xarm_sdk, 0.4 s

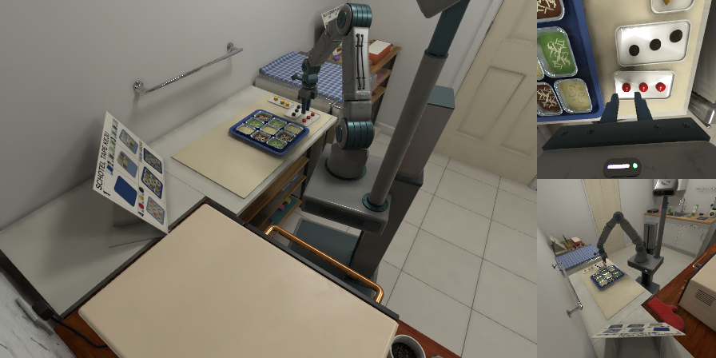R 335 -358 83, 0 0 -100, -23 -97 0, 27. Base. Camera 26 967 872, 25 -68 -69, -93 -38 3
arm.set_servo_cartesian([335.0, -357.9, 83.3, -179.9, 0.2, -13.2])
arm.set_gripper_position(211)
base.move(0.0, 0.0, 0.0)

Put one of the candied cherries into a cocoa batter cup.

arm.set_servo_cartesian([336.5, -357.9, 41.0, -179.9, 0.2, -13.2])
base.move(-0.1, 0.0, 0.0)
